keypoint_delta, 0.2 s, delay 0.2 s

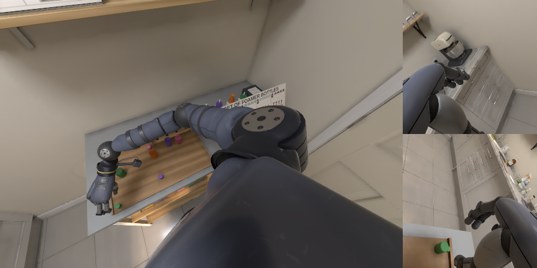R -367 606 90, -23 95 -19, -1 -20 -98, 51, tips 15 13 124, 24 80 125, 7 80 125, -10 40 66, -21 40 59. L -553 317 -188, -33 94 10, 90 34 -26, 96, tips 15 12 123, 21 -106 124, 4 -106 125, -13 -107 122, -28 -104 102. Base. Head -54 55. Camera 707, 0 82 57, 100 0 0

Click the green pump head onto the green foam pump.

R491534492498500494502501503t500500500i500500500r500500500l500500500 L501499500 B500500500 E500500
